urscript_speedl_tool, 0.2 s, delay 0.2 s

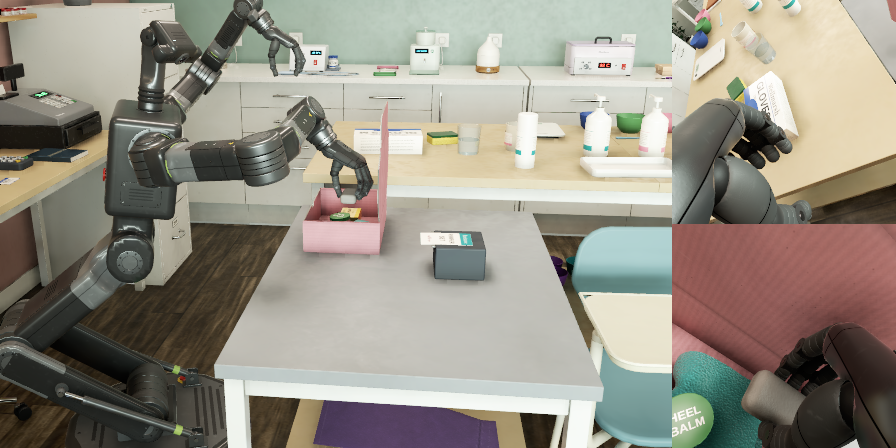R 34 521 1754, 1 100 0, 99 -1 -13, 36, tips 15 20 124, 21 71 125, 4 71 125, -13 70 122, -27 67 109. L -152 288 2250, 0 100 0, -100 0 -5, 45, tips 15 -17 124, 21 -77 125, 4 -77 125, -12 -77 122, -27 -79 109. Base. Camera 651, 0 32 95, 100 1 0

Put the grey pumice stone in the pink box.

speedl(in_tool([0.001, 0.002, 0.171, 0.00, 0.00, 0.00]), a=5) # right
rq_move(200) # right
set_thumb([-0.007, -0.005, 0.000]) # right
set_index([0.000, 0.000, 0.000]) # right
set_middle([0.000, 0.000, 0.000]) # right
set_ring([0.000, 0.000, 0.000]) # right
set_little([0.000, 0.000, 0.000]) # right
speedl(in_tool([-0.001, 0.002, 0.000, 0.00, 0.00, 0.00]), a=5) # left
rq_move(135) # left
set_thumb([0.000, 0.000, 0.000]) # left
set_index([0.000, 0.000, 0.000]) # left
set_middle([0.000, 0.000, 0.000]) # left
set_ring([0.000, 0.000, 0.000]) # left
set_little([0.000, 0.000, 0.000]) # left
set_base([0.000, 0.000, 0.00])
